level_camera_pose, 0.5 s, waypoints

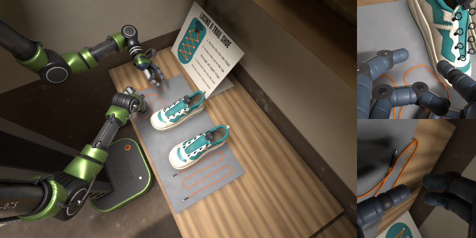R -225 730 474, -30 55 78, -66 -71 24, 14, tips 0 -16 129, 12 15 131, -12 15 130. L -95 669 512, 61 70 -38, -11 -40 -91, 15, tips 0 34 145, 12 -18 147, -12 21 97. Base. Camera 800, 0 91 41, 100 0 0
R444682369470555578434429524014t500500500i500500500m500500500 L476667378561570462489460409015t500500500i500500500m500500500 B500500500

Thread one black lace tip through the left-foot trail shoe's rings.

R445682361462566565414449501014t500499500 L476666378561570463489461408015i500501500
